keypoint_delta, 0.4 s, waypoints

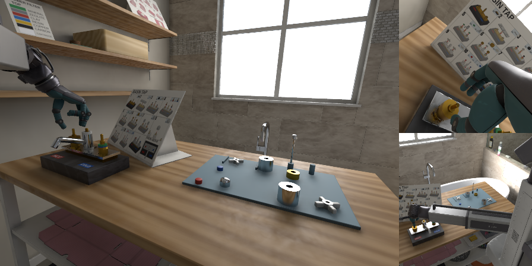R -440 131 669, 0 100 0, 57 0 82, 44, tips 15 18 122, 24 77 123, 6 77 123, -9 31 78, -18 32 70. Base. Camera 273, 1 22 98, 100 -3 0

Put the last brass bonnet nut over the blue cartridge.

R535392495493499499505499502t500499500i500502500m500502500r500500501l501500501 B500500500
